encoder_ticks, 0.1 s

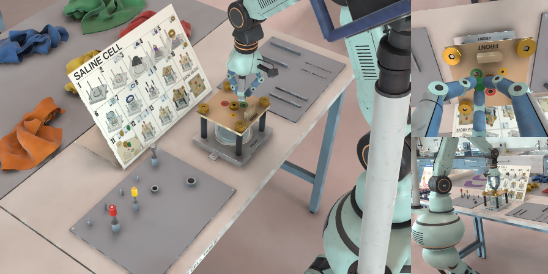R joints 12 13 113 3 46 -69, 409 -88 158, 0 1 -100, 58 81 1, 12, tips 0 -14 146, 12 7 146, -12 7 146. Torso joints 269. Base. Camera -181 870 1100, 43 -57 -70, -80 -60 -1
2186,2198,3333,2081,2570,1268,12,0,-14,146,12,7,146,-12,7,146,269,0,0,2048

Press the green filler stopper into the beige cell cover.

2192,2213,3341,2078,2546,1252,0,0,-2,140,-4,-1,137,5,-3,136,269,0,0,2048
